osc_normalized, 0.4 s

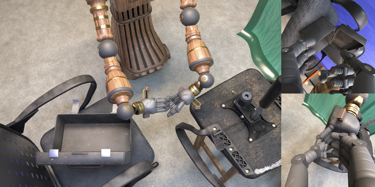R 687 -139 770, -8 88 -47, 76 36 55, 11, tips 0 -15 145, 23 14 146, 0 14 146, -23 13 147. L 725 -134 723, 14 -89 -44, 68 -24 70, 54, tips 0 37 145, 23 -35 146, 0 -36 147, -23 -35 147. Camera 1211 -432 2043, -43 14 -89, 40 92 -5

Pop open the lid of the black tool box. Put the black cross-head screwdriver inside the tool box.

[-0.042, -0.083, 0.005, -0.008, -0.013, 0.007, 0.39, 0.000, -0.105, -0.001, 0.000, 0.100, -0.001, 0.000, 0.100, -0.001, 0.000, 0.103, -0.001, -0.014, 0.139, 0.010, 0.012, -0.035, -0.007, -0.24, 0.000, 0.074, 0.000, 0.000, -0.079, 0.000, 0.000, -0.075, 0.000, 0.000, -0.075, 0.000]
